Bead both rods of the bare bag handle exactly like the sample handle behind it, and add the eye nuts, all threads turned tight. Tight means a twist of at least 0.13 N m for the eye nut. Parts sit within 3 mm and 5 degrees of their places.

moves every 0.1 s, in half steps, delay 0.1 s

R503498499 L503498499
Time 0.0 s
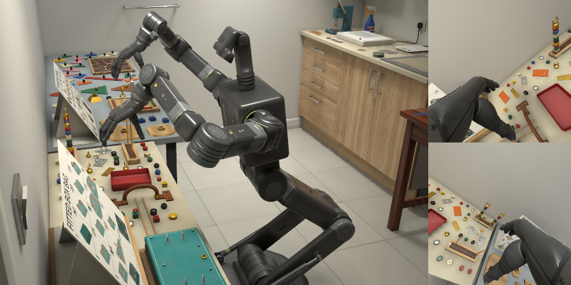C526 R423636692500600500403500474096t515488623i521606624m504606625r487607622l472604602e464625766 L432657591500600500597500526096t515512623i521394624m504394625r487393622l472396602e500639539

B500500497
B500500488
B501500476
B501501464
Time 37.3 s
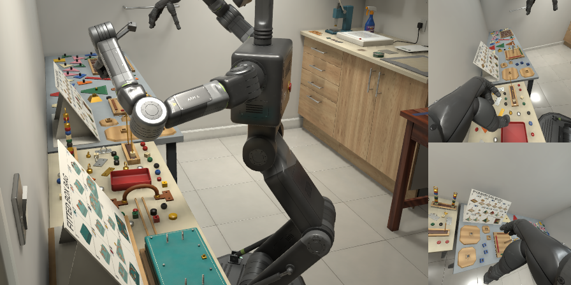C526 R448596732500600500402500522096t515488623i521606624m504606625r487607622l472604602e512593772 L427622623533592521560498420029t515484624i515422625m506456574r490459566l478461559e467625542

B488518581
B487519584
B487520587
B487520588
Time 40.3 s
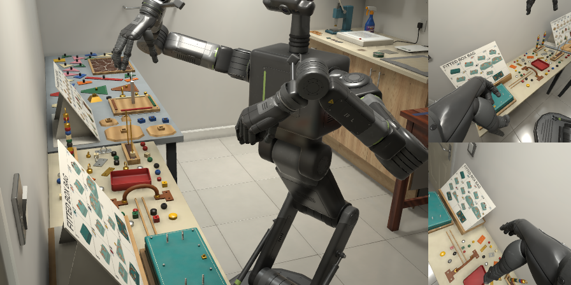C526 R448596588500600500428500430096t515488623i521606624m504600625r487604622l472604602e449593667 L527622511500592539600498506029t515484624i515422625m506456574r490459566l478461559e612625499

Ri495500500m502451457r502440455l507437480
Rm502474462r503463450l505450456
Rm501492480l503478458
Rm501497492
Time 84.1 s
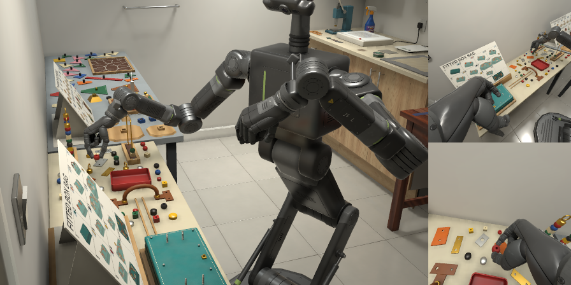C526 R404681624503592461400500492008t515528624i516558625m506545563r490541557l478541551e481674692 L527622511500592539600498506029t515484624i515422625m506456574r490459566l478461559e612625499

R545434625500482500500
R547436626498482499500
R548440629501480498500
R547454626501482498500
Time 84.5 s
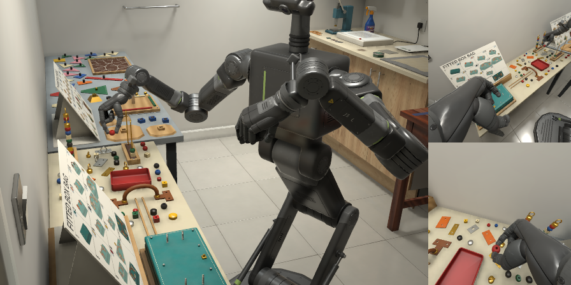C526 R413668648507592461402499480008t515528624i516558625m506545563r490542556l478542551e489670706 L527622511500592539600498506029t515484624i515422625m506456574r490459566l478461559e612625499

R545470623501482498500
R538490603499486497500
R525502572498490499500
R513506538
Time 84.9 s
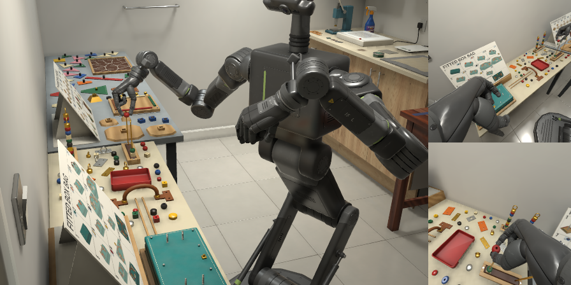C526 R421663670512592463405500469008t515528624i516558625m506545563r490542556l478542551e496670711 L528622511500592539600498506029t515484624i515422625m506456574r490459566l478461559e612625499

R505504512
R500500500
hold
hold
hold
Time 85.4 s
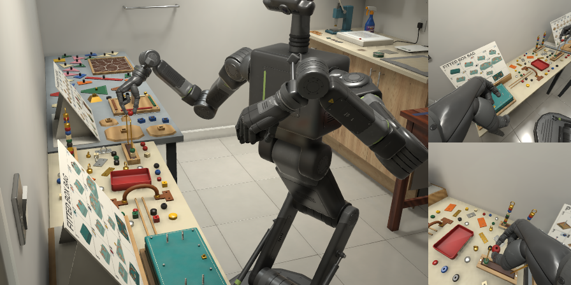C526 R422664673512592462405500468008t515528624i516558625m506545563r490542556l478542551e497671711 L527622511500592539600498506029t515484624i515422625m506456574r490459566l478461559e612625499

hold
R499498497
hold
hold
R501498498
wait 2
R501500494
R503502488
R502502480
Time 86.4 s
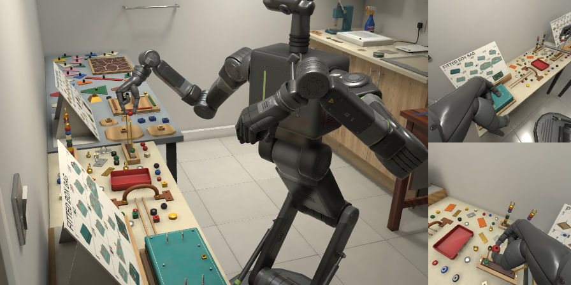C526 R422665673512592462405500468008t515528624i516558625m506545563r490542556l478542551e497671711 L527622511500592539600498506029t515484624i515422625m506456574r490459566l478461559e612625499

R502502480
R502504485
R502506489
R501508494
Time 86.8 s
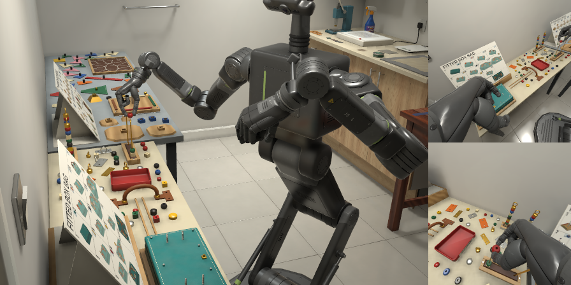C526 R423666669512592462405500468008t515528624i516558625m506545563r490542556l478542551e497671710 L527622511500592539600498506029t515484624i515422625m506456574r490459566l478461559e612625499

R501512498
R500514500
R500518500
R501528498
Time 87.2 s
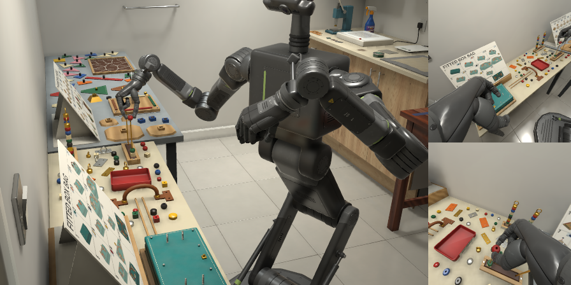C526 R423668669512592462405500468008t515528624i516558625m506545563r490542556l478542551e498673710 L527622511500592539600498506029t515484624i515422625m506456574r490459566l478461559e612625499

R501542498
R501562498
R500578500
R503588499
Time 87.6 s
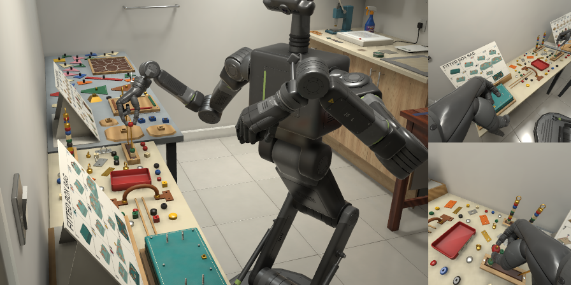C526 R422676669512592462405500468008t515528624i516558625m506545563r490542556l478542551e502675708 L527622511500592539600498506029t515484624i515422625m506456574r490459566l478461559e612625499

R501584498
R501572498e529524478
R501556498
R501530498
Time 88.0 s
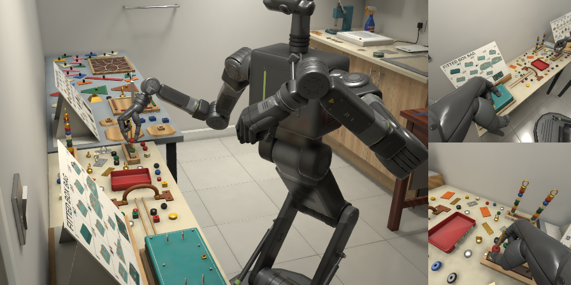C526 R423694669512592462405500468008t515528624i516558625m506545563r490542556l478542551e510682704 L528622511500592539600498506029t515484624i515422625m506456574r490459566l478461559e612625499

R500510500
hold
R500498500
hold
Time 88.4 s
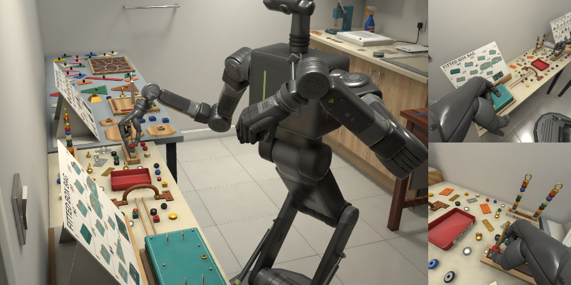C526 R423697669512592462405500468008t515528624i516558625m506545563r490542556l478542551e510682703 L528622511500592539600498506029t515484624i515422625m506456574r490459566l478461559e612625499

Rt500508498i501493498
R501500498t499500500i500499500
R501502498t500499500i500501500
Rt500498500i500501500
R500502500t501498500i500502500
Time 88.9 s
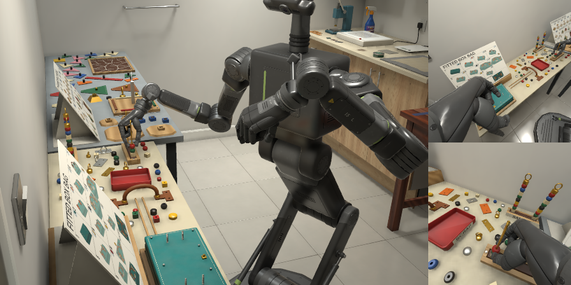C526 R423697669512592462405500468011t515526624i516560626m506545563r490542556l478542551e511682703 L528622511500592539600498506029t515484624i515422625m506456574r490459566l478461559e612625499

Rt500498500i499503500
R500488500t500493500i499511500m500499504r500500503l501498502
R500464500t500490500i500514500r500499504l500499503
R500430500t500493500m500499508r500497505l500498506
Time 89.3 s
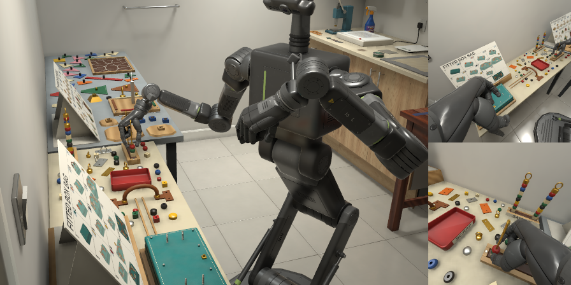C526 R423697669512592462405500468015t515524624i515564626m506545563r490542557l478541552e511682703 L528622511500592539600498506029t515484624i515422625m506456574r490459566l478461559e612625499

R499398497t500498500r500499506
R499378497m500500506l500500502
R499368497m500500504r500501503l501500502
R511388485501488503500r500500502
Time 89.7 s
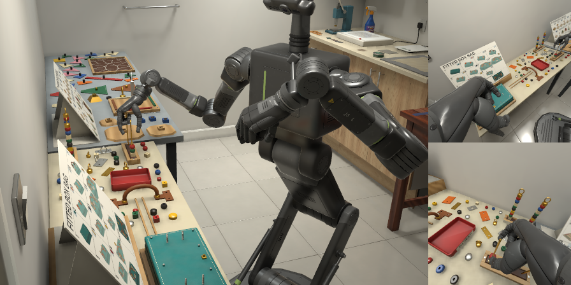C526 R423676669512592463405499468026t515518624i516575626m506543572r490540564l478540557e501675709 L528622511500592539600498506029t515484624i515422625m506456574r490459566l478461559e612625499

R525420461500468507500l501499502
R540472438501452510500
R548516428503442511500l500500501
R550546425502440513500
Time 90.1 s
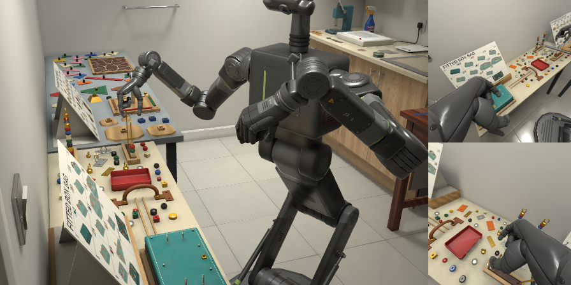C526 R428664661515593467415495448026t515518624i516575626m506543574r490540566l479539559e496672709 L527622511500592539600498506029t515484624i515422625m506456574r490459566l478461559e612625499

R550558425500440512500
R549562427500440512500
R548564428502440513500
R547564430501440514500e503518479
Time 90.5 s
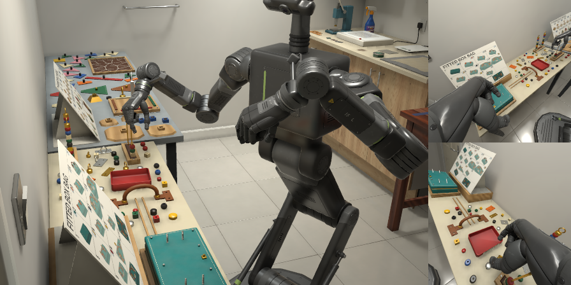C526 R437674649519595474440491421026t515518624i516575626m506543574r490540566l479539559e498674707 L528622511500592539600498506029t515484624i515422625m506456574r490459566l478461559e612625499

R547562430499440513500e500518477
R547562430500442512500e493514475
R547564430502442513500
R546562432502442513500
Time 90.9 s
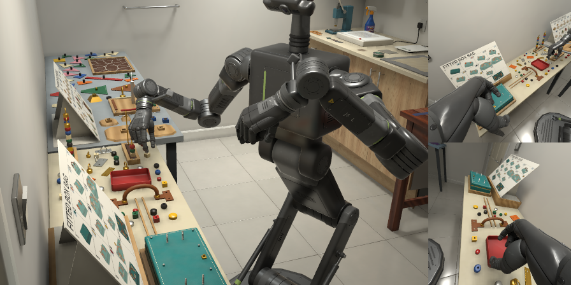C526 R448689633519597485482488402026t515518624i516575626m506543574r490540566l479539560e497678702 L527622511500592539600498506029t515484624i515422625m506456574r490459566l478461559e612625499

R547560435502444513500
R540552442500450512500
R532540456499462509500
R519522474500478504500
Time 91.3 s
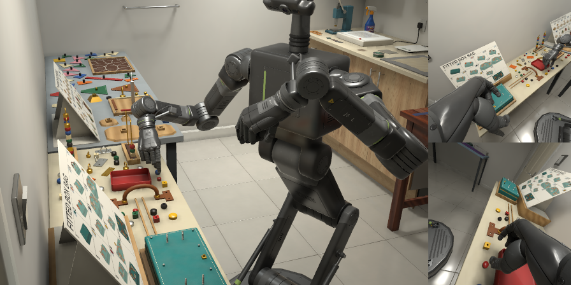C526 R455699623516598492516489402026t515518624i516575626m506543574r490540566l479539560e494679698 L527622511500592539600498506029t515484624i515422625m506456574r490459566l478461559e612625499

R509510489499490502500
hold
hold
hold
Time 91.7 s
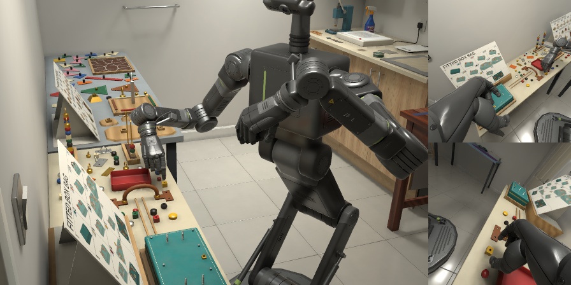C526 R458703619515599493527489404026t515518624i516575626m506543574r490540566l479539560e493679696 L527622511500592539600498506029t515484624i515422625m506456574r490459566l478461559e612625499

hold
R502510501t500503500i500496500
R504520500500502500500t500505500i500494500
R507530500i500494500
R507532500t500504500i500494500
